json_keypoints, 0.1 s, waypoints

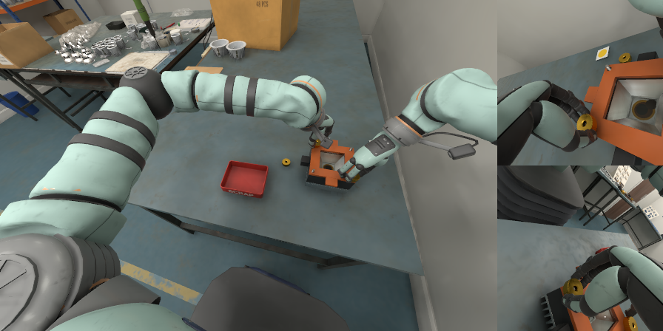R 490 -99 86, 0 1 -100, -61 79 1, 20, tips 14 24 104, 19 56 105, 4 56 104. L 573 4 86, 0 0 -100, -88 48 0, 20, tips 12 -23 104, 19 -56 105, 3 -56 105. Base. Camera 216 31 464, 49 29 -82, 36 -92 -11
{"right": {"points": [490.3, -99.5, 205.5, 502.0, -114.4, 85.4, 477.8, -83.1, 85.6], "thumb": [13.7, 23.8, 104.1], "index": [18.7, 56.3, 105.4], "middle": [3.7, 55.8, 104.3]}, "left": {"points": [573.0, 3.8, 206.4, 555.5, 13.3, 86.4, 590.3, -5.9, 86.4], "thumb": [12.0, -23.5, 104.0], "index": [19.0, -55.5, 105.3], "middle": [3.3, -56.2, 105.2]}, "base": [0.0, 0.0, 0.000]}

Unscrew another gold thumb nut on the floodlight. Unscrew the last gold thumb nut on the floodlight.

{"right": {"points": [490.0, -98.0, 210.1, 493.5, -120.3, 90.1, 485.7, -76.2, 90.1], "thumb": [13.5, 20.9, 104.1], "index": [18.7, 57.8, 105.4], "middle": [3.7, 59.3, 104.2]}, "left": {"points": [573.5, 4.0, 210.1, 560.9, 23.7, 90.2, 585.0, -14.6, 89.9], "thumb": [12.3, -20.6, 104.1], "index": [19.2, -59.0, 105.3], "middle": [3.2, -60.2, 105.1]}, "base": [0.7, 0.8, 0.000]}
